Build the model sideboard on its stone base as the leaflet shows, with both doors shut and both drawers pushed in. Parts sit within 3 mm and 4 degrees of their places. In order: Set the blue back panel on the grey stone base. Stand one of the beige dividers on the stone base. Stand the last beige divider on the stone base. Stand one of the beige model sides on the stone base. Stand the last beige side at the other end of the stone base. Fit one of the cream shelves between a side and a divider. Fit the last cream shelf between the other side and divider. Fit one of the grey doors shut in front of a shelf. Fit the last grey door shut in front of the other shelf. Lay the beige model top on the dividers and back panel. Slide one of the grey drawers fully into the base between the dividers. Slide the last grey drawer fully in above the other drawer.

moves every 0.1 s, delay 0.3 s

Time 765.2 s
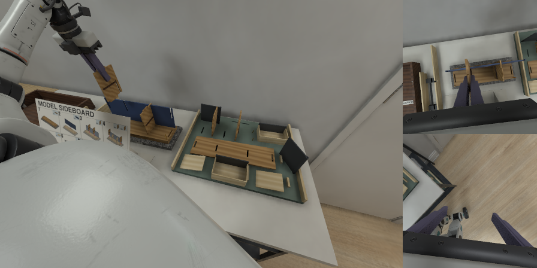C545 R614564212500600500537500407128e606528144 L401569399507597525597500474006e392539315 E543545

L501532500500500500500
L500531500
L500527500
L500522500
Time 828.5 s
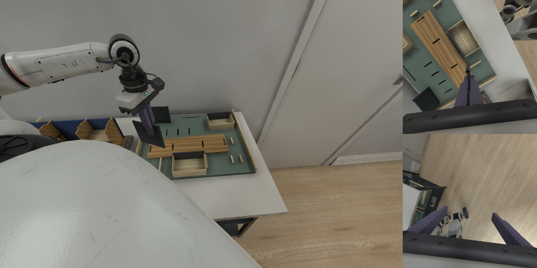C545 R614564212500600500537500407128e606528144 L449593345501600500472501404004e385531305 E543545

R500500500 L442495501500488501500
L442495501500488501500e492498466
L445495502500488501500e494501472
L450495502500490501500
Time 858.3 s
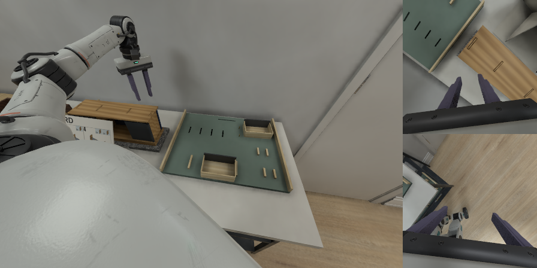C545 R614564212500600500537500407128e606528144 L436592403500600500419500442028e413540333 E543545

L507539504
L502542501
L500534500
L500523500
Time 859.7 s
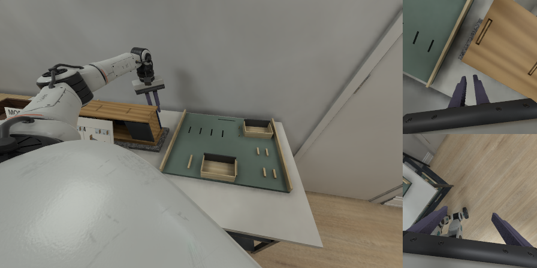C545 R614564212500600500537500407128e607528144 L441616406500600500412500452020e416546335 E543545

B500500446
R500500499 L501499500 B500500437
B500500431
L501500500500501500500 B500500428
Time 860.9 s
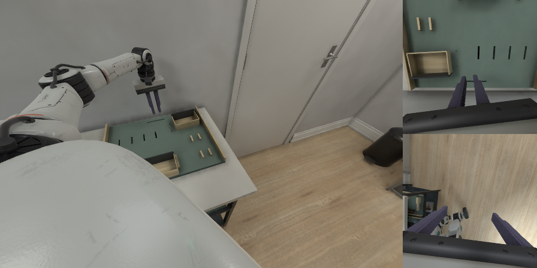C545 R614564211500600500537500407128e606528144 L442616406500600500412500453020e417546335 E543545

R500500502 L497500500
hold
hold
R500500499
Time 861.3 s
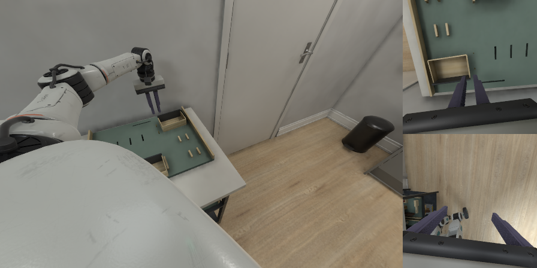C545 R614564212500600500537500407128e606528144 L441615406500600500412500453020e416546335 E543545

L501500500
hold
hold
hold
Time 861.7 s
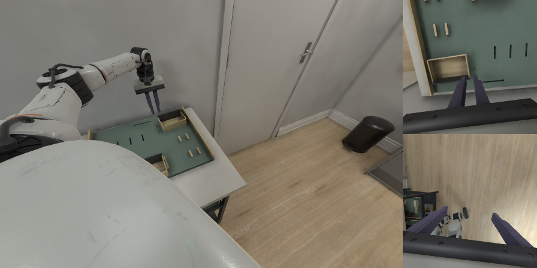C545 R614564212500600500537500407128e606528144 L441615406500600500412500453020e416546335 E543545

L502511500
L503521500
L502522500
L501519500
L500517500
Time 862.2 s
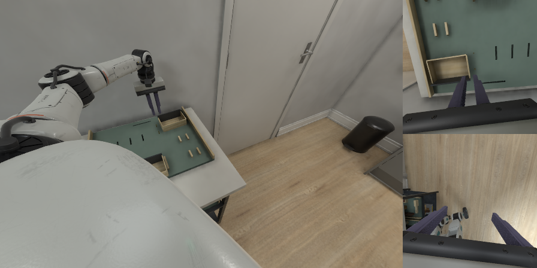C545 R614564212500600500537500407128e606528144 L442620406500600500412500453020e417547335 E543545

L500515500
L500514500
L500513500
L500508500
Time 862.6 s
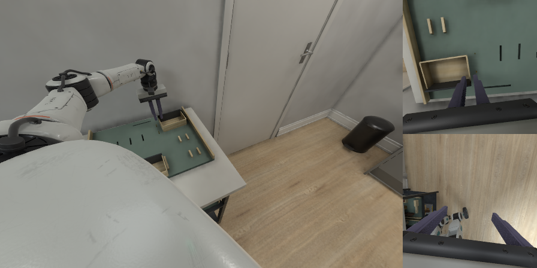C545 R614564212500600500537500407128e606528144 L442628406500600500412500453020e418550335 E543545

hold
hold
L500499500500500500480
hold
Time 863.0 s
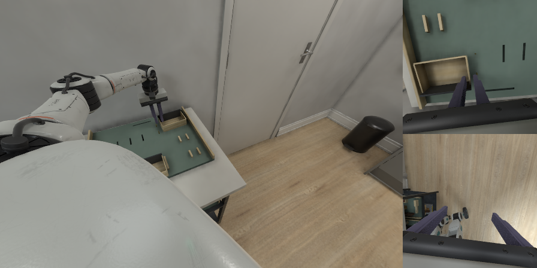C545 R614564212500600500537500407128e606528144 L442632406500600500412500453020e419551335 E543545

L500500500
hold
hold
hold
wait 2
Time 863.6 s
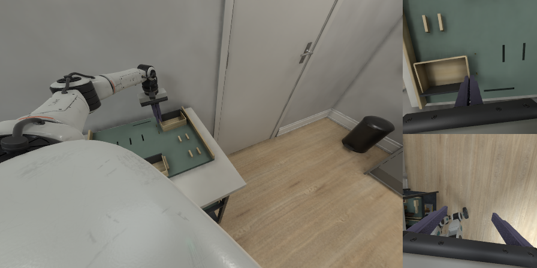C545 R614564212500600500537500407128e606528144 L442631406500600500412500453003e419551335 E543545

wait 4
L500492500
L499484500500499500500
L496479497500495501500
L494478492500489501500
L488479484501479501500
L482480477501470502500
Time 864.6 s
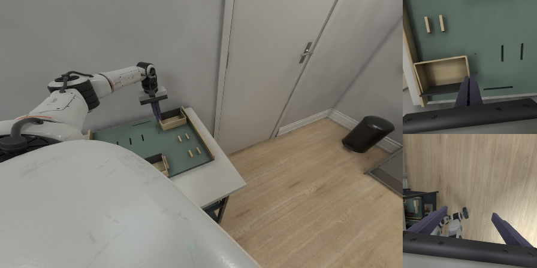C545 R614564212500600500537500407128e606528144 L442627406500600500412500452003e417549335 E543545

L479479472501464503500
L478477470501461503500
L478477470501460503500
L478477470501460503500
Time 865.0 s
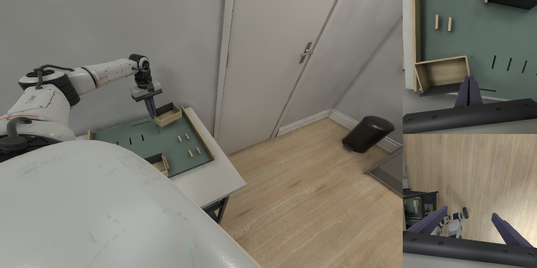C545 R614564212500600500537500407128e606528144 L436618398496600502436499423003e405542328 E543545

L478477469501460504500
L477477469500460504500
L478477469499460503500
L478477468497460503500e487490481
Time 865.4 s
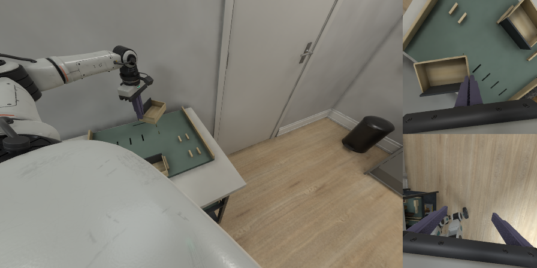C545 R614564212500600500537500407128e606528144 L426607384490599500492499400003e395533318 E543545

L479477468496460503500e489493483
L480477469496460502500
L480477468496461503500
L480477468496461503500
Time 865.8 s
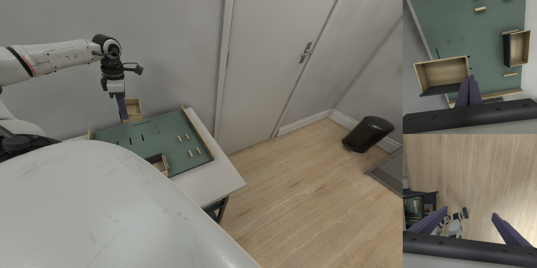C545 R614564212500600500537500407128e606528144 L416597370487599491551499414003e389528309 E543545

L481479471497463503500e493475475
L483481474497467502500e497470477
L488485481498476502500e499478483
L493490488499484502500e500486488
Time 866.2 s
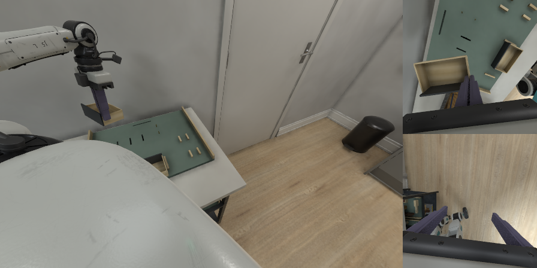C545 R614564212500600500537500407128e606528144 L407587356493597479591498459003e384520299 E543545

L497495494499492501500e501492495
hold
hold
hold
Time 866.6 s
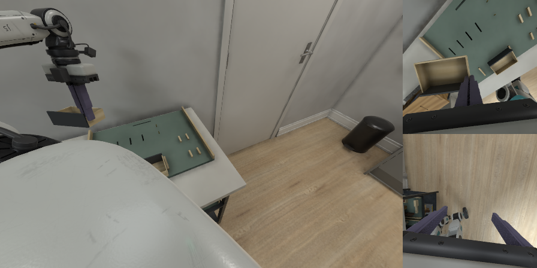C545 R614564212500600500537500407128e606528144 L402581349498597475600500491003e384512293 E543545

B500500504
B500500514
B500500527
R500500501 L498500499500499500500 B500500541
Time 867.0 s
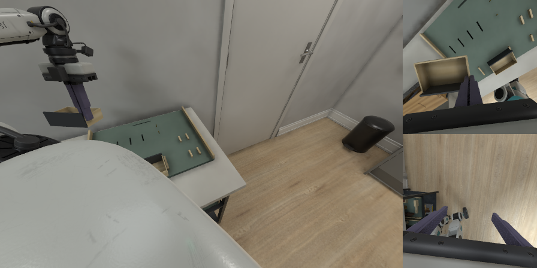C545 R614563212500600500537500407128e607528144 L402581349498597474600500492003e384512293 E543545

B500500553
B500500562
B500500567
R500500501 L499500500 B500500570
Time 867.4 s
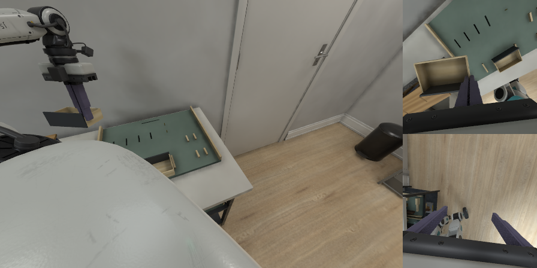C545 R614564212500600500537500407128e608528147 L402581348498597474600500492003e382512291 E543545

B500500570
B500500567
B500500560
R500500499 B500500550
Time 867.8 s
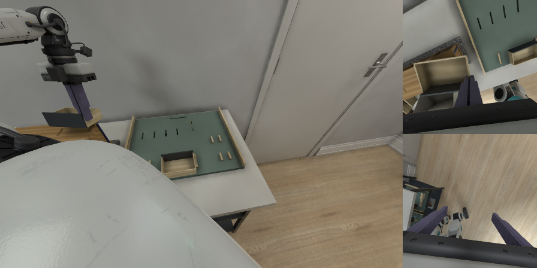C545 R614564212500600500537500407128e609527148 L402581348498597474600500493003e382512290 E543545

L501499500 B500500539
R500500499 B500500526
L501500500 B500500512
R500500499 L502500501500501501500
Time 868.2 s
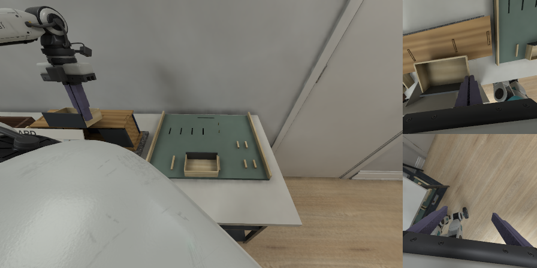C545 R614564212500600500537500407128e608527146 L402581348499597474600499493003e383512291 E543545

hold
hold
hold
L499510495
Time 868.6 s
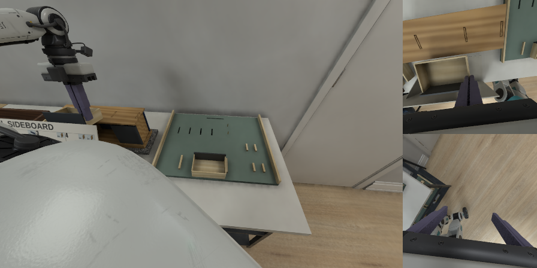C545 R614564212500600500537500407128e606528144 L402581349498597474600500492003e384512294 E543545

L498520491
L498525492
L498527494
L499528495
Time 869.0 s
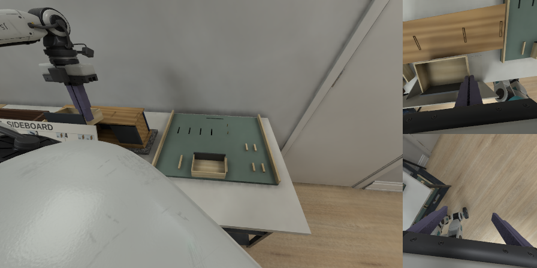C545 R614564212500600500537500407128e606528144 L402584347498597474600500492003e384512292 E543545

L500528496
L501526500502499500500
L500525505504499500500
L500524508505500500500e498507501
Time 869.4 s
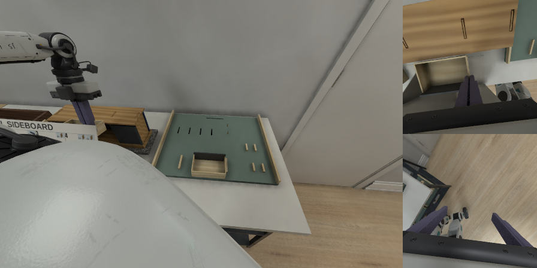C545 R614563212500600500537500407128e606528144 L401597344498597474600500492003e383513292 E543545

L501524508505501500500
L501523506504500500500
L500522503
L500520501
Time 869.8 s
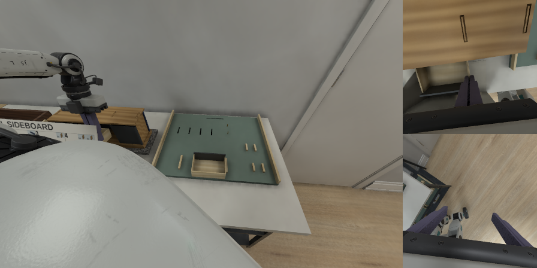C545 R614564212500600500537500407128e606528144 L402608347498598479600500492003e383516293 E543545

L500518501
L500511504502500500500
L500505508503500500500
L500502509504500500500
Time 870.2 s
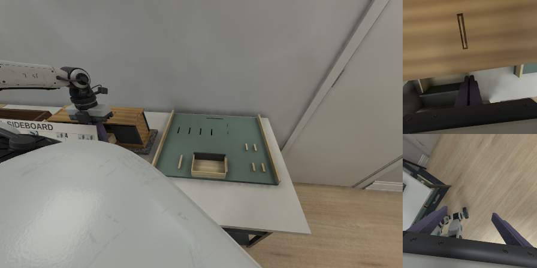C545 R614564212500600500537500407128e606528144 L402618348499598481600500492003e383518296 E543545

L501502510504500500500
L501503509506500500500
L500504508508500500500
L500505507509500500500
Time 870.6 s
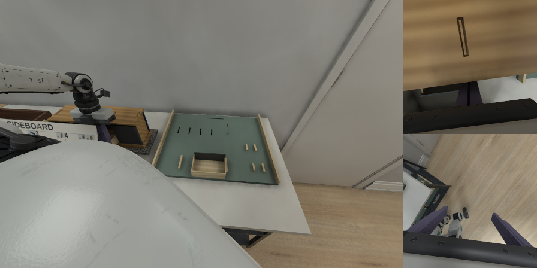C545 R614564212500600500537500407128e606528144 L402620351499599486600500492003e384519297 E543545

L501505507508500499500
L501503509506500499500
L501502510504500500500
L501502510504500500500
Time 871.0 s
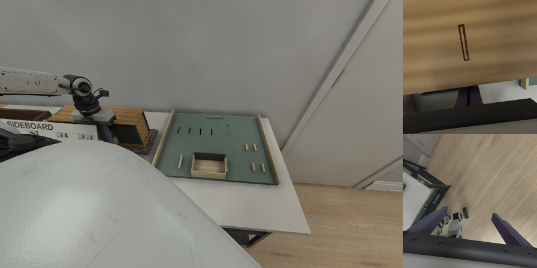C545 R614564212500600500537500407128e606528144 L402623355499600498600501492003e383518294 E543545

L500501509503500500500e499504500
L500500506502500500500
hold
hold
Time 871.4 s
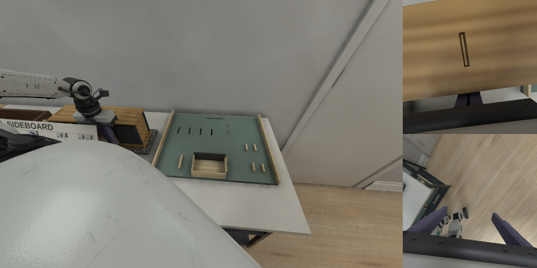C545 R614564212500600500537500407128e606528144 L403624359500600504600500492003e382519294 E543545

hold
L500500500500500500510
hold
hold
hold
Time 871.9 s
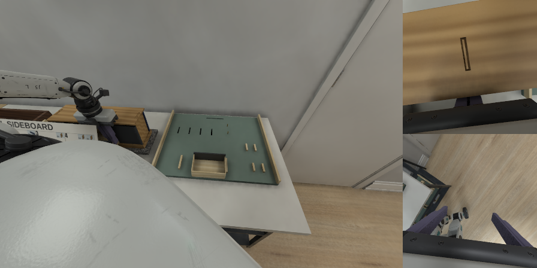C545 R614563212500600500537500407128e606528144 L403624360500600505600500492003e382519294 E543545

L500498500
L500490499
L500481499
L500479498
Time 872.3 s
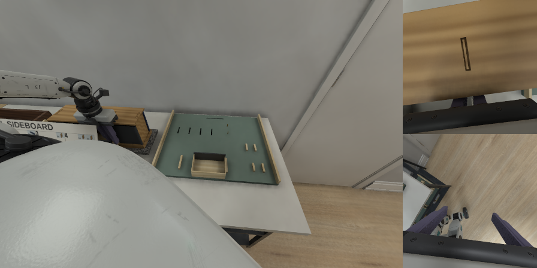C545 R614563212500600500537500407128e606528144 L403624360500600505600500492013e382519294 E543545

L498481498
L490489495499500500500
L481497492498500500500
L474500490497500500500e497501491
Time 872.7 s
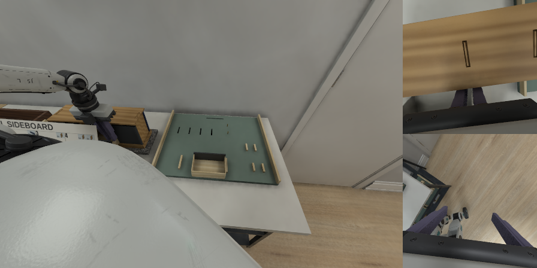C545 R614564212500600500537500407128e606528144 L403616359500600506600500492013e382516290 E543545

L470501488497500500500e496502489
L472501488497500500500
L477502491
L487508495
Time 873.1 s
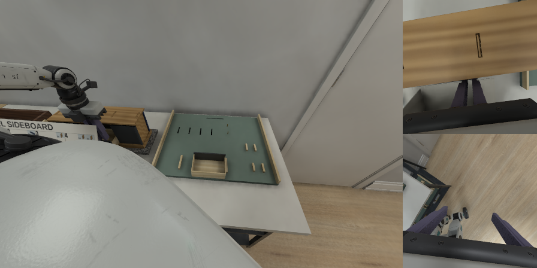C545 R614564212500600500537500407128e606528144 L393614356500600502600500492013e381516286 E543545

L496515498
L500520501501500500500
L500520502502500500500
L500513506502500500500
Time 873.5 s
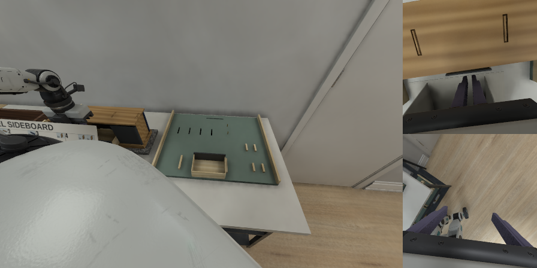C545 R614564212500600500537500407128e606528144 L385617352500600500600500492013e380517285 E543545

L501505510502500500500
L502501512503500500500
L501500512503500500500
L501499512503500500500
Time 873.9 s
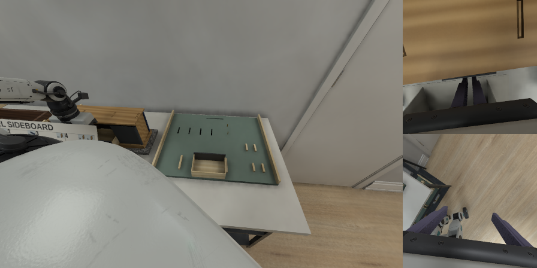C545 R614564212500600500537500407128e606528144 L385624354501600503600500492013e380519288 E543545

L501500513503500500500
L501500512502500500500
L501500510502500500500
L500500506
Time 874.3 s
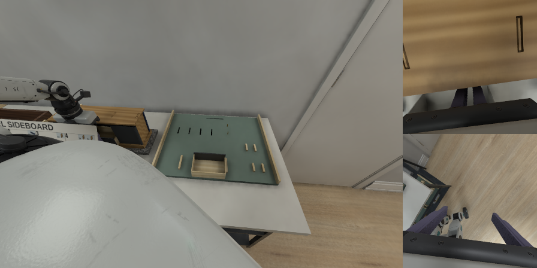C545 R614564212500600500537500407128e606528144 L386624359501600507600500492013e381520290 E543545

Le499504499
hold
hold
L500497496499500500500
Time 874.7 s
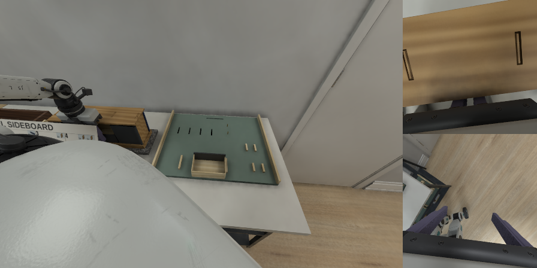C545 R614564212500600500537500407128e606528144 L386624363501600509600500492013e381521291 E543545

L500492492498500500500
L500483491498500500500
L500474494498500500500
L499466495498500500500
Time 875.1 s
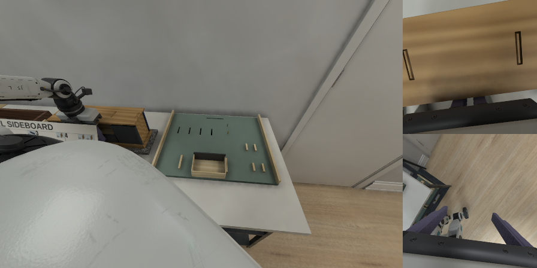C545 R614563212500600500537500407128e606528144 L386623362501600508600500492013e381520290 E543545

L499460495497500500500
L500459495497500500500e501490492
L500462496497500500500e501493494
L500470497497500500500e501495497
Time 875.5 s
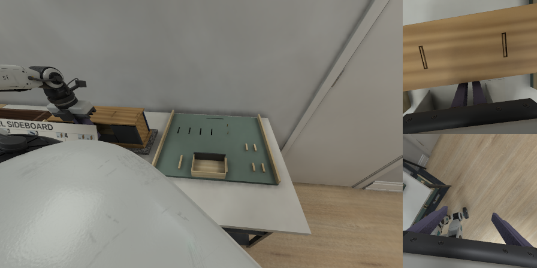C545 R614563212500600500537500407128e606528144 L386610359500600505600500492013e381515285 E543545

L502479498498501500500
L509491496499504500500
L519501493499507500500
L534506490500512500500
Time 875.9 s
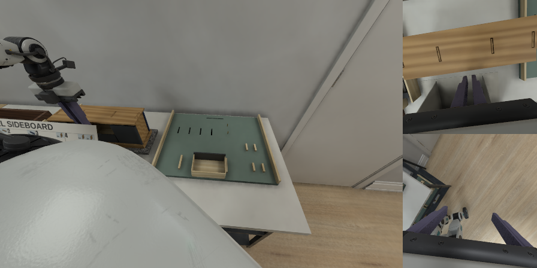C545 R614563212500600500537500407128e606528144 L386595357500600501600500492013e381512283 E543545

L546509487500517500500
L553510484500520500500e500502502
L556510483500521499500e500505506
L557510484500521499500e501505512
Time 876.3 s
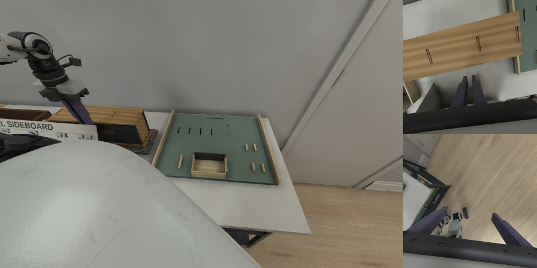C545 R614563212500600500537500407128e606528144 L397595354500600501597500477013e381511282 E543545

L557511485499521499500e503507521
L558511487499521499500e505510528
L558511489500521499500e508516535
L558511491500522500500
